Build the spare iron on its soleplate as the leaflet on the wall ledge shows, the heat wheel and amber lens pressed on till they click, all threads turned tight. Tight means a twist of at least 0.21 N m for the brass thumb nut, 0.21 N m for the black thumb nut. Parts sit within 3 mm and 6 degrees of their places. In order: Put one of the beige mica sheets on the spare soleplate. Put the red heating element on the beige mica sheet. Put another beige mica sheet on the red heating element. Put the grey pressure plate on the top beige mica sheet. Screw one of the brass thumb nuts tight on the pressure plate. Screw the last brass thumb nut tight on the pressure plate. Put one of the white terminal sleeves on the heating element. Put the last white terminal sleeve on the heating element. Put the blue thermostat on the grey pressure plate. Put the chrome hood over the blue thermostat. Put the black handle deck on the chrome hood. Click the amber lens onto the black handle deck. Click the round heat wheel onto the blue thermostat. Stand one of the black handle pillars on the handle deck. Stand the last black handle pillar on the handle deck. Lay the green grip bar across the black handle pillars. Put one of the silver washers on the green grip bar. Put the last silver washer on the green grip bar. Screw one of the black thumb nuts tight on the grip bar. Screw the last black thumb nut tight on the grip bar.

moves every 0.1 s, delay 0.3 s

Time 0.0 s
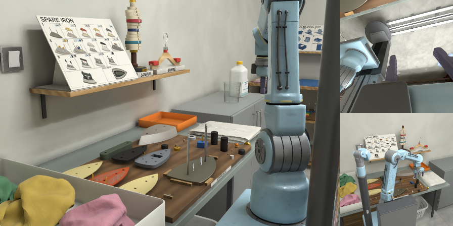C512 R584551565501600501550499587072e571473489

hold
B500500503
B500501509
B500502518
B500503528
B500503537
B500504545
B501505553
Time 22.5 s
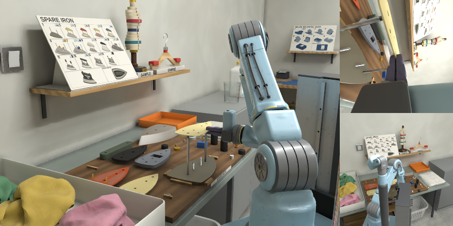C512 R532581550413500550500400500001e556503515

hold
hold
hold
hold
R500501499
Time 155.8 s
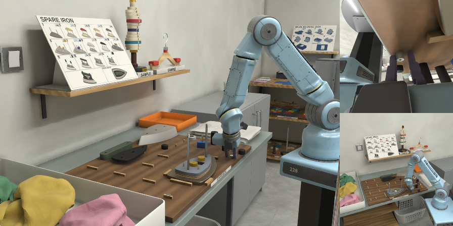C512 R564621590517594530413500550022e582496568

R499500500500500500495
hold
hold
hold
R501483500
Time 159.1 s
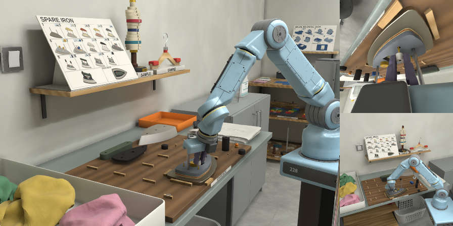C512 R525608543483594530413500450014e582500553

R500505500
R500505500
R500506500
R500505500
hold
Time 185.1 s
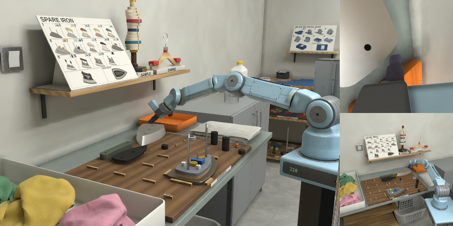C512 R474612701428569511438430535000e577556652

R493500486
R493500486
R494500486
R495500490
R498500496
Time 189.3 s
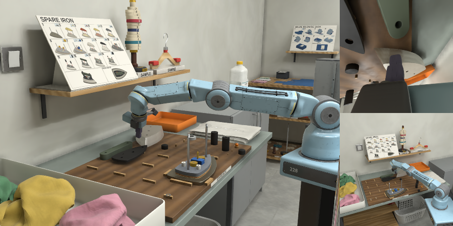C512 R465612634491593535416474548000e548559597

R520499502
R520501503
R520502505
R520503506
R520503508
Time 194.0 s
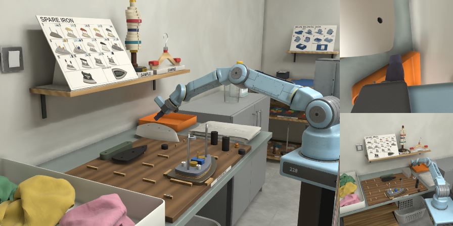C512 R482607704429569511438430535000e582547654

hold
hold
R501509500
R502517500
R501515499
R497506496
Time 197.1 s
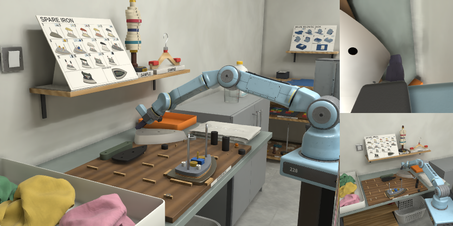C512 R460612670427568512439429535000e567547636

R500503493
R500499499
R499494501
R499493502
hold
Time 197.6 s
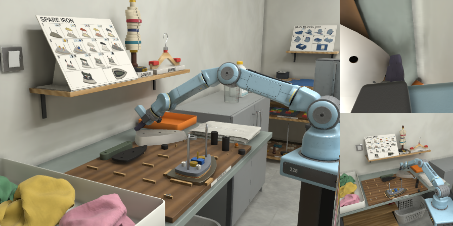C512 R459611664428568511439429535000e566543633

hold
hold
hold
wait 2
R500491500
R504483499500500499500
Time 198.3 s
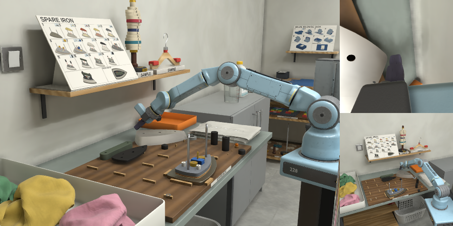C512 R459609665428568511439429535000e566542632

R525486494500501493500
R547494490500503487500
R558498489500503484500e515450479
R561501488499503483500
R563504487499504483500
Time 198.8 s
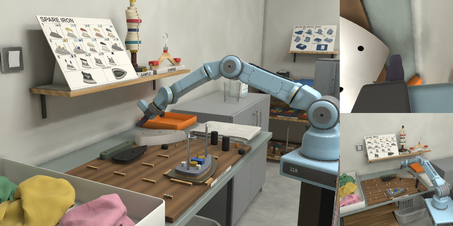C512 R463605664431571511436432536000e568535631

R566505486499504482500
R565506486498505481500
R558508488497505482500
R548509489497504485500
R531507493498503490500
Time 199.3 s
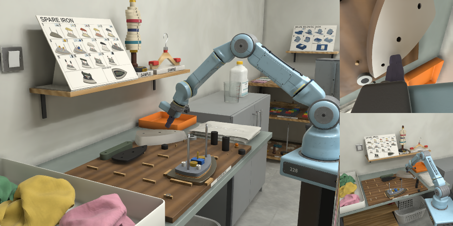C512 R500606656459590514420457542000e576511619

R513503497
hold
hold
hold
hold
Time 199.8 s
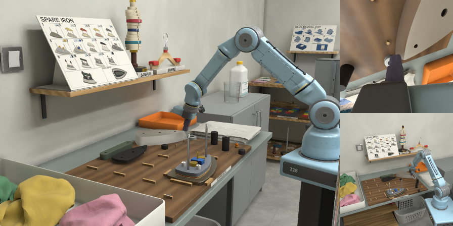C512 R518609652477597513417474548000e579505613

hold
R500510500
R499519500
R498516501
R496507504
R494502510
R492501516
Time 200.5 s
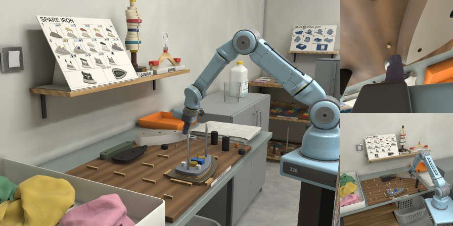C512 R517614652478597512416474548000e578507614

R492500517
R490502519501500500500
R490503519
R489505519
R489505518
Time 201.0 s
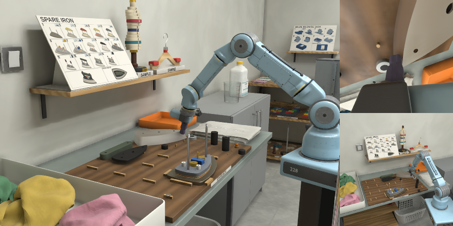C512 R514614658477597512416474548000e576510617

R488504517
R488504515e492514505
R487504516
R487505515
R486505514
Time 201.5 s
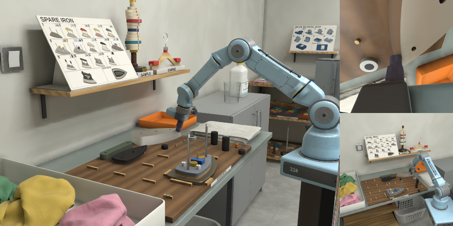C512 R510614666478597513416475548000e574516621

R485505514
R485504513
R485504513
R485504511
R484505511500500500500
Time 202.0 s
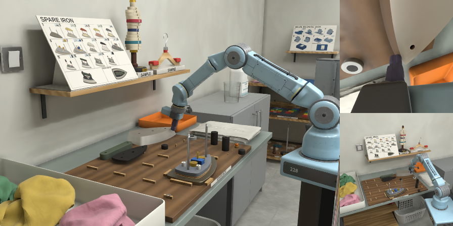C512 R504613672478597513416475548000e571522624

R483504510
R482505509
R483505508
R488505504
R494504501
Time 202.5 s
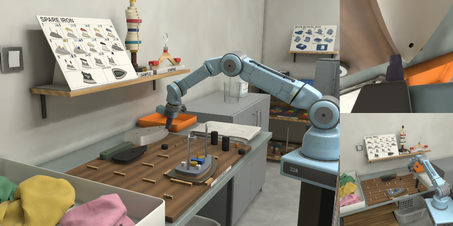C512 R497613678478597512416475548000e568530627

R500500500
R504496500
R505495500
hold
hold
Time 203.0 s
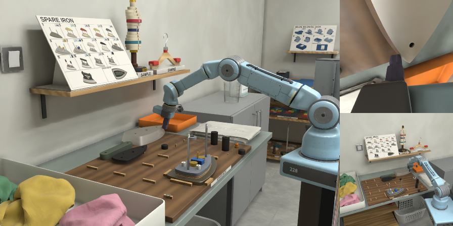C512 R494614680478597513416475548000e566535628

hold
hold
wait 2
R500492500
R499485499501499501540
R498490494504498507540e505481492
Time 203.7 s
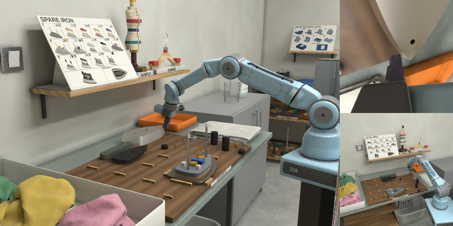C512 R495612680478597513416474548000e567533628

R497501489506496514540e509475491
R498504487508495516540e513475497
R498504488508495516540e516479504
R497504486508495517533
R497506488508495518500
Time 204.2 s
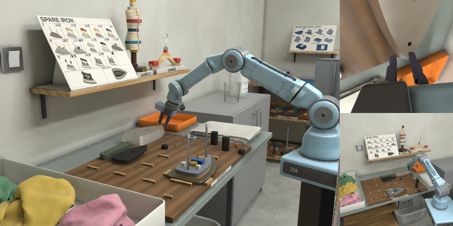C512 R494610676464592518419460542031e570526626

R497507492508494519500
R497507496507495517500
R498503499504497510500
hold
hold
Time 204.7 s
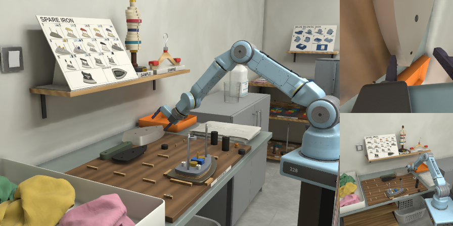C512 R493613670435572525433430526072e580520635

R500501501
hold
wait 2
R500509501500500501500
R500516501
R499513502
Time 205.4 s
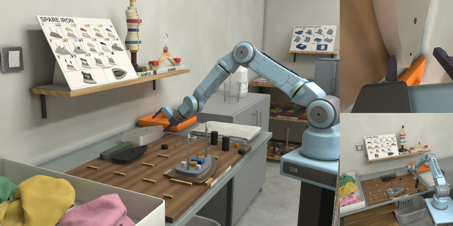C512 R492613670431567526437426523072e583522641

R496505502
R492501505500498500500
R489500507500495500500
R490500507500493500500
R491501506500494500500
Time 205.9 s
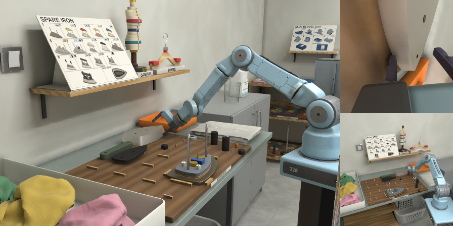C512 R492618671430567526437426523072e582526643

R494500504500496500500
hold
R500501500
R502501498
hold
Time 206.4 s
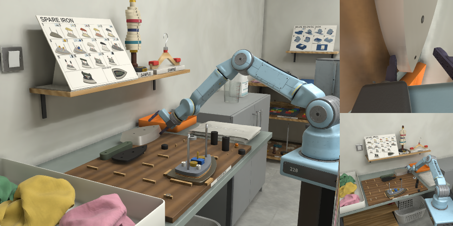C512 R487618674428567519435426517072e584531648

hold
R501500500
hold
hold
hold
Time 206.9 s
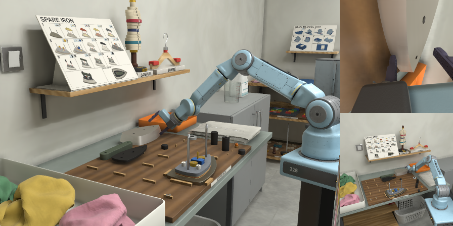C512 R488618674428567518435426517072e584531648

R498500488500505500500
R497501477500510500500
R495501472501512500500
R494501476501512500500
R493500476500512500500
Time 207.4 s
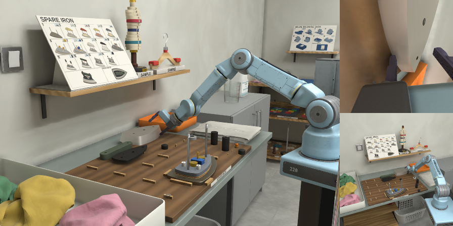C512 R487618670429567522436426520072e582529646

R493500478500511500500e479495458
R494500488e487499473
R495500498501502500500e494502490
R495499503503501504500e500505507
R494500504506500509500e503509517
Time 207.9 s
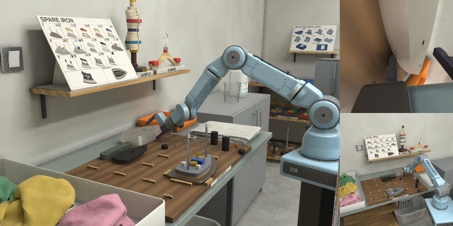C512 R484618658434566535442425532072e569524623

R494500505507499512500e504512520
R492500505506499512500
R494500503503499507500
R498501501
R501500500
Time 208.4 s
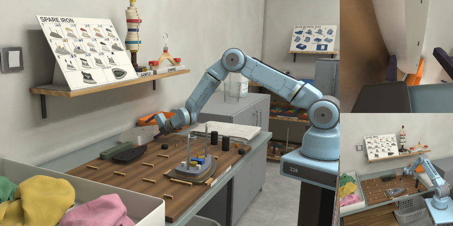C512 R481618659426554541453416526072e569527626

R502501497500500500500
R498501489
R494501483
R495500488
hold
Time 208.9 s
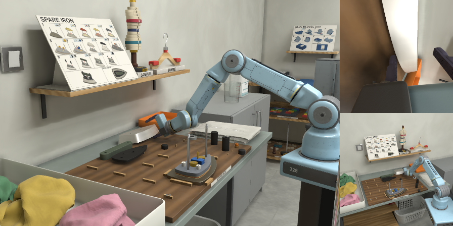C512 R480618659424550542456413524072e569529628

hold
R500500500
hold
hold
hold
R498501500
